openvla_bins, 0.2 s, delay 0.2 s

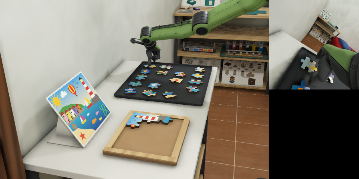R 98 -143 1797, 5 91 41, 39 -40 83, 33, tips 15 14 109, 15 80 110, 6 43 74, -10 40 66. Base. Camera 623, -3 -91 -40

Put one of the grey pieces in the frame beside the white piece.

128 131 129 127 127 130 89 128 128 128 128 128 128 128 128 128 128 128 128 128 128 128
